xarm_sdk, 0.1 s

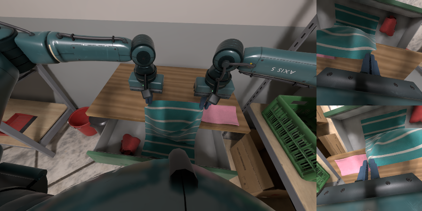R 445 -118 955, 11 -1 -99, 0 100 -1, 8. L 439 99 958, 12 1 -99, 0 100 1, 2. Base. Camera 108 12 1296, 67 10 -73, 15 -99 0
right.set_servo_cartesian([445.0, -118.5, 955.4, -179.6, 6.2, -179.8])
right.set_gripper_position(64)
left.set_servo_cartesian([439.0, 98.9, 957.8, 179.6, 6.7, -179.9])
left.set_gripper_position(19)
base.move(0.0, 0.0, 0.0)

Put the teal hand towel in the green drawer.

right.set_servo_cartesian([461.8, -118.3, 956.0, -179.4, 7.1, -179.8])
right.set_gripper_position(0)
left.set_servo_cartesian([455.9, 98.9, 959.0, 179.5, 7.4, -179.9])
left.set_gripper_position(1)
